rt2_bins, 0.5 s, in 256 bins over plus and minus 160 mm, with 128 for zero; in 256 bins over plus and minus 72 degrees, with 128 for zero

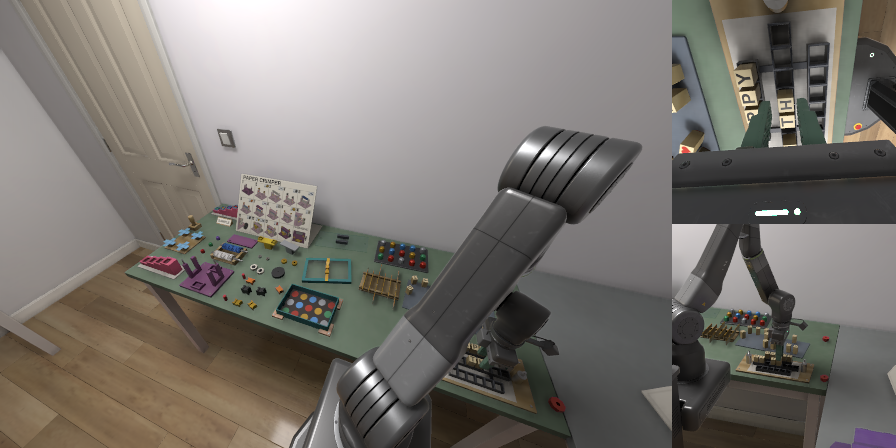R 317 -273 62, 0 0 -100, -100 -1 0, 27. Base. Camera -87 28 751, 75 27 -60, 34 -94 0

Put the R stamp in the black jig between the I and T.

0 189 109 149 128 128 121 193 128 128 128
